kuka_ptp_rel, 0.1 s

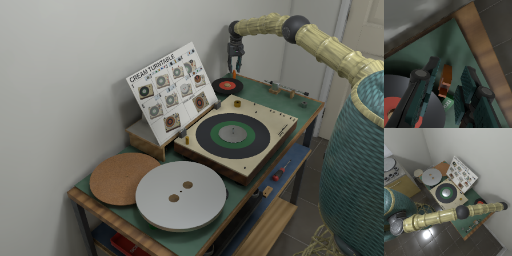R joints 102 26 -8 34 3 -67 18, 936 -664 78, 0 1 -100, -72 -69 0, 31. Torso joints 718. Base. Camera 19 947 1042, 48 -64 -60, -80 -60 -1

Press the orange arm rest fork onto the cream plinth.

PTP_REL {A1 -0.56, A2 0.01, A3 0.16, A4 -0.13, A5 0.10, A6 0.39, A7 -0.02}
